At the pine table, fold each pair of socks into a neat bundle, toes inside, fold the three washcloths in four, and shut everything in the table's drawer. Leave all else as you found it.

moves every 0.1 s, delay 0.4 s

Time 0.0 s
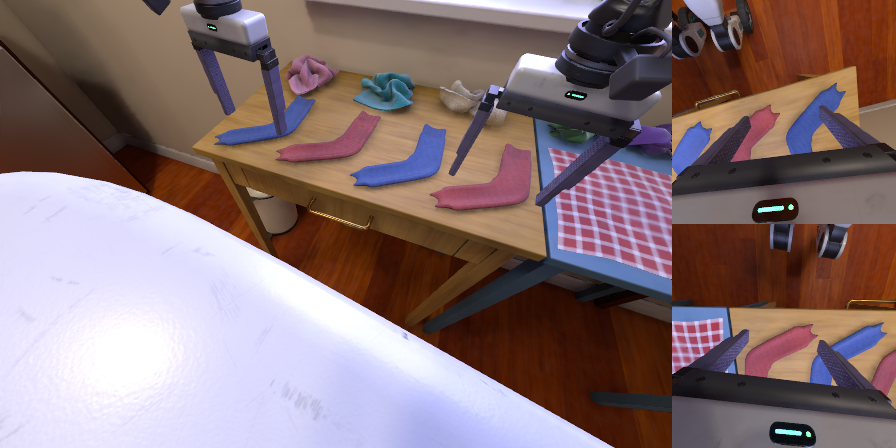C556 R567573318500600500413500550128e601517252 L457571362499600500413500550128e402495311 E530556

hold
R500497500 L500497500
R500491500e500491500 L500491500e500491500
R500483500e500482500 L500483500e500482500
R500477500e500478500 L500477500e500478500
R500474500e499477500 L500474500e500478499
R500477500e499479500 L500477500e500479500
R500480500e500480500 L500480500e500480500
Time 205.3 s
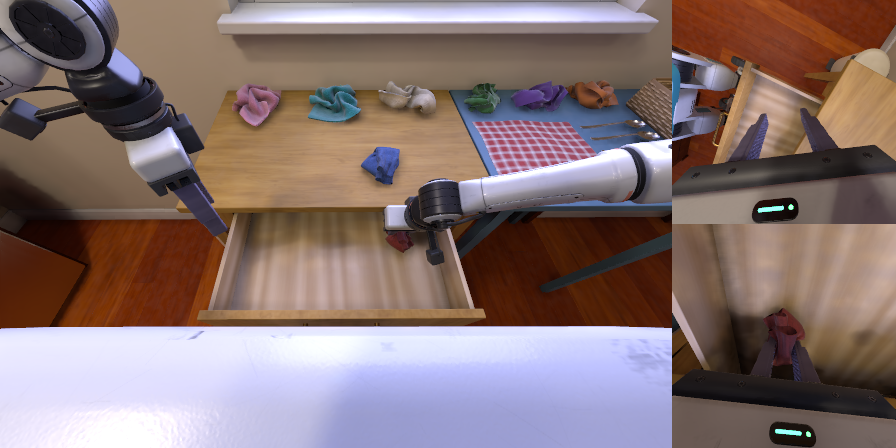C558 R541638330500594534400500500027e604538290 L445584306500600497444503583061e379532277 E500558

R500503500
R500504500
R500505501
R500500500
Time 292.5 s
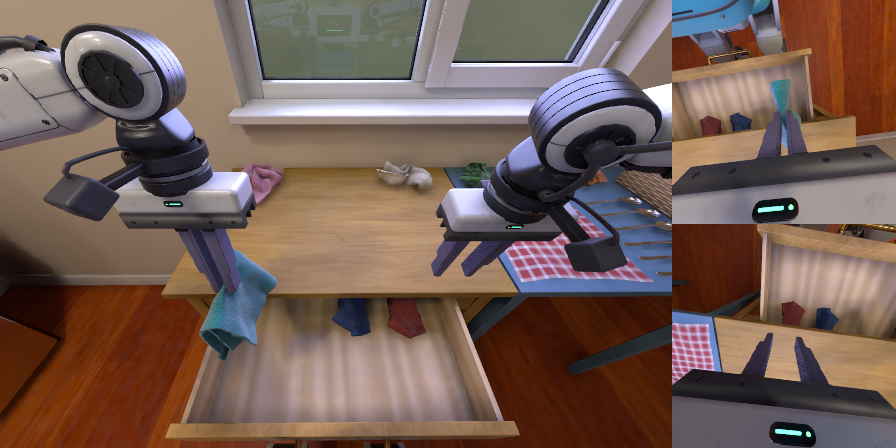C545 R548585305501599514400501501041e618512268 L457579294500599487400500500009e388524282 E500545

L490518487
L491525489
L493530491
L495530494
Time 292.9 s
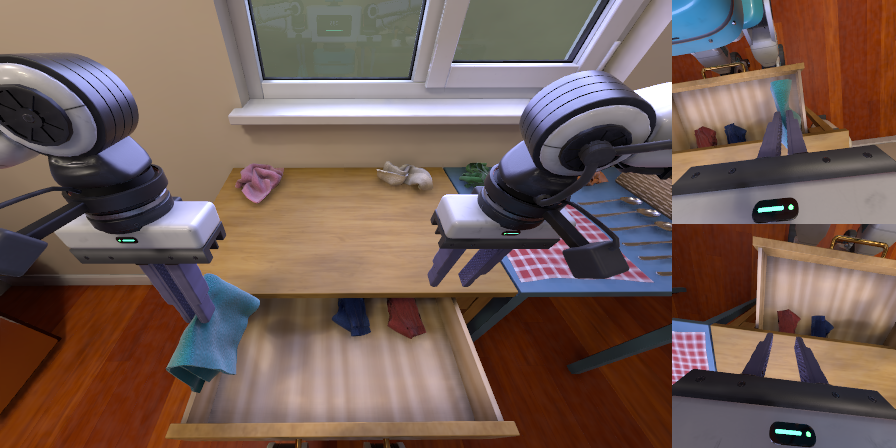C545 R546585301500600510400500501041e616510270 L450582284500599486400500500009e380526274 E500545

L497527497
L499524499
L500522500
L501520500500501499500
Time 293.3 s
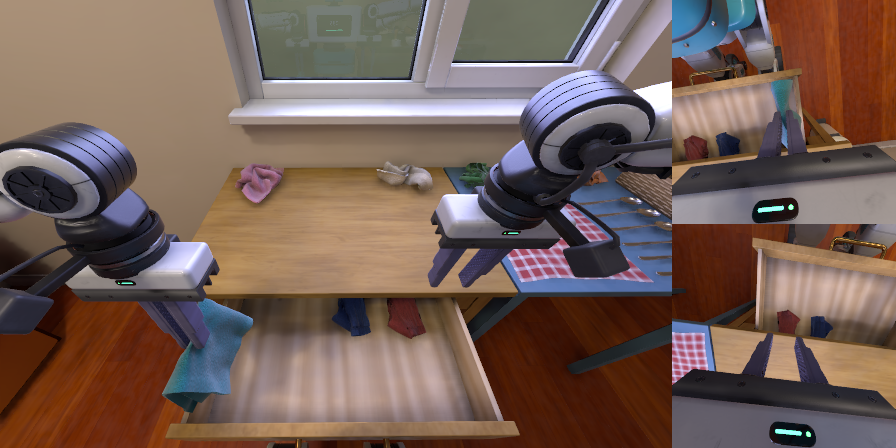C545 R546585301500600509400500501041e616510270 L447593280499599486400499500009e375532269 E500545

L500518500
L500516501
L500509500
hold
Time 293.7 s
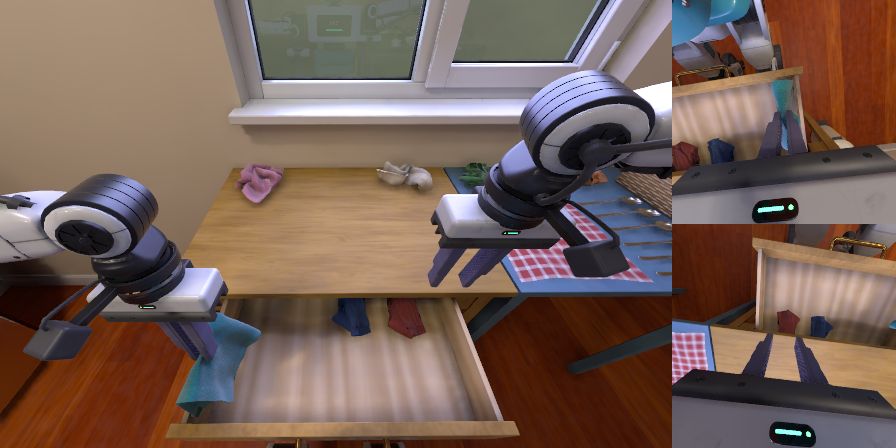C545 R546585301500600509400500501041e616510270 L446604279499599486400499500009e374537268 E500545

hold
L500500501
hold
hold
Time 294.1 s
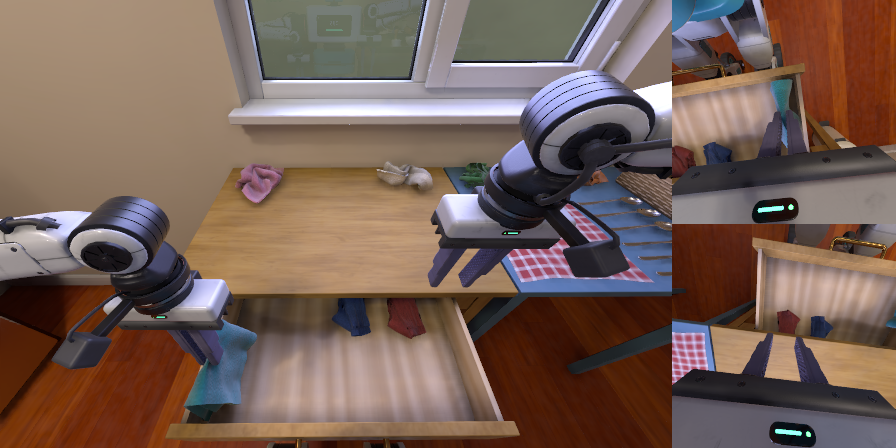C545 R546585301500600509400500501041e616510270 L446609279500599486400500501009e374540268 E500545

hold
hold
hold
hold
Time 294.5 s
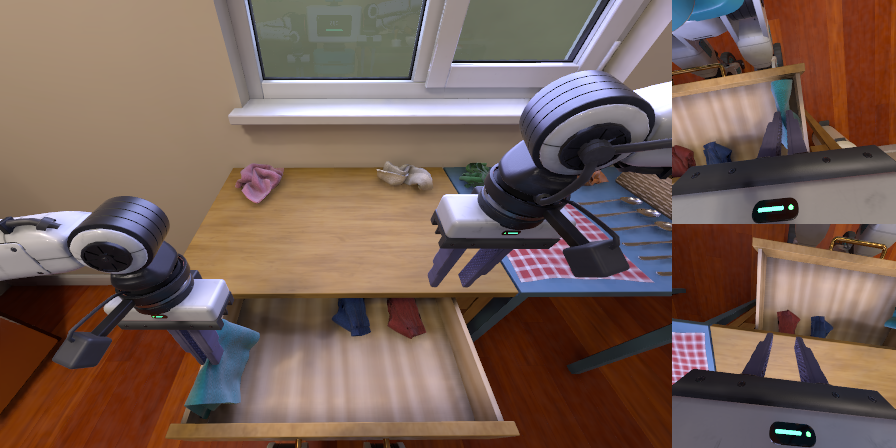C545 R546585301500600509400500501041e616510270 L446609280500599486400500501009e374540268 E500545

hold
hold
hold
hold
